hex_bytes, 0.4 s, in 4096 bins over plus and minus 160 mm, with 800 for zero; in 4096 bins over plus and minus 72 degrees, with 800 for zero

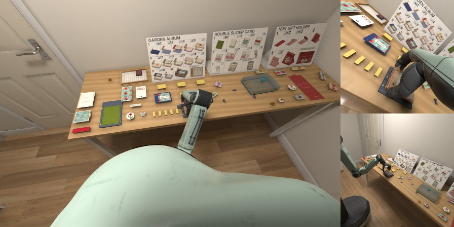R 101 665 478, 0 100 2, -16 -2 99, 78, tips 19 8 149, 31 105 150, 8 104 150, -13 52 67. Base. Head -19 58. Camera 720, 0 84 54, 100 0 0

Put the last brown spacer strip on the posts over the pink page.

80881181180080080079480A8107FF7F97E07FF800800800800800800800800800800800
